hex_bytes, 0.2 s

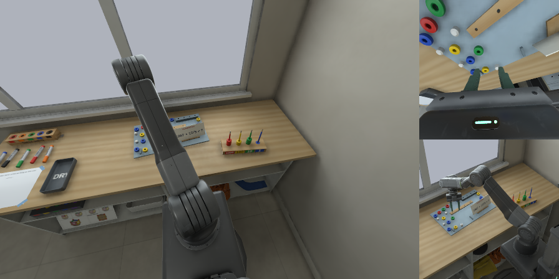R -344 656 660, -8 91 -41, 98 -1 -21, 42. Base. Head -11 49. Camera 764, 0 75 66, 100 0 0

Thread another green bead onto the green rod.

8876F596780D7F28209EA800800800800800
